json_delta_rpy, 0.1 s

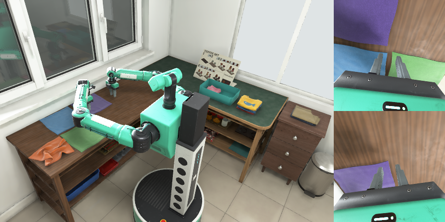R 722 -202 857, 1 0 -100, -100 9 -1, 31. L 742 58 860, 2 0 -100, -100 8 -2, 33. Base. Camera -528 1008 1963, 41 -69 -60, -84 -54 5

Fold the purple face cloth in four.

{"right": {"position": {"x": 4.6, "y": 6.9, "z": -9.5}, "rotation": {"roll": -0.1, "pitch": -0.2, "yaw": 0.0}}, "left": {"position": {"x": 3.3, "y": -4.9, "z": -11.0}}}
